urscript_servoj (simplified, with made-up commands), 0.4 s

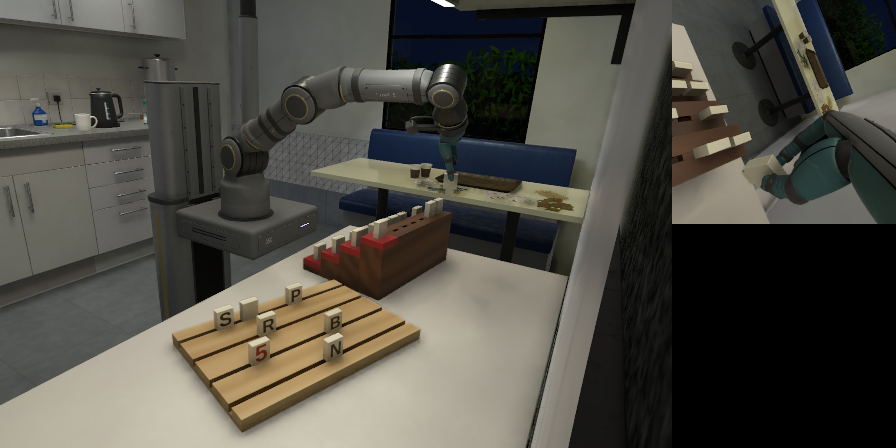R joints 11 48 24 43 21 88 -105, 579 106 1079, 21 7 -98, -29 96 0, 4, tips 13 27 105, 13 50 106, 6 37 61. Torso joints 549. Base. Camera 848 -833 1274, -49 81 -32, 85 52 4
servoj([0.1870, 0.8327, 0.4269, 0.7553, 0.3682, 1.5364, -1.8402])
rq_move(243)
set_thumb([0.013, 0.027, 0.105])
set_index([0.013, 0.050, 0.106])
set_middle([0.006, 0.037, 0.061])
set_torso([0.549])
set_base([0.000, 0.000, 0.0000])

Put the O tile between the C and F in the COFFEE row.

servoj([0.0989, 0.9077, 0.5067, 0.6800, 0.2212, 1.9462, -2.3303])
rq_move(253)
set_thumb([0.013, 0.029, 0.104])
set_index([0.013, 0.047, 0.105])
set_base([0.000, 0.000, -0.0001])
